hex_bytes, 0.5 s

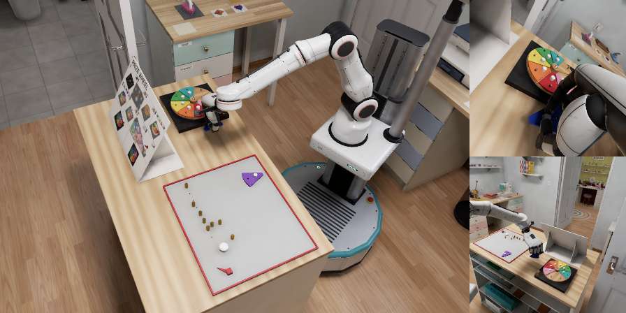R -41 1180 1191, 0 100 1, -34 -1 94, 1, tips 24 48 154, 27 78 156, 9 64 89, -14 61 79, -31 60 72. Base. Camera 1267, 4 75 66, 100 -5 0

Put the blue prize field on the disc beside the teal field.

768E0582780380B618FFF800800800800800800800800800800800800800800800800800800
